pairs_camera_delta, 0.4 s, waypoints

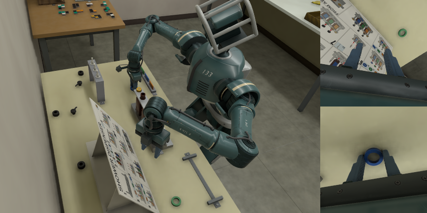R -153 -113 1514, -9 71 69, -40 -66 63, 39. L -34 157 938, -9 72 69, 81 46 -36, 47. Base. Camera 995, 9 -72 -69

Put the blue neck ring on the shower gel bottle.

R: position x=+1 y=-10 z=-10 grip=-6 | base forward=+0 left=+0 turn_left=+0.0
